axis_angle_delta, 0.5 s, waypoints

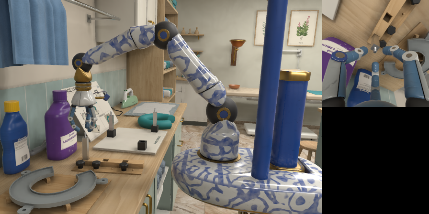R 582 25 159, 0 0 -100, -11 99 0, 37, tips 0 -27 147, 23 13 146, -23 13 147. Base. Camera 121 964 452, 16 -97 -20, -98 -17 2

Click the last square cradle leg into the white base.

position: 0.1 0.0 -8.0; rotation: -0.01 0.00 -1.00 1.0; gripper: 2.9; thumb: 0.0 0.5 0.0; index: -0.4 -0.2 0.0; middle: 0.5 -0.3 0.0
base: 0.0 0.0 0.0
